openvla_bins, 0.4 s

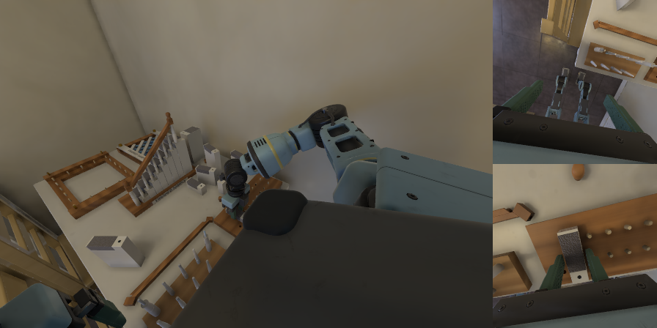R -37 191 659, 0 79 62, 56 -51 65, 39. L -210 243 184, 0 79 61, 53 -52 67, 110. Base. Head -57 38. Camera 607, 0 -79 -62

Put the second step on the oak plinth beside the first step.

112 98 121 131 125 130 90 128 128 128 128 128 128 255 128 128 128 128 128
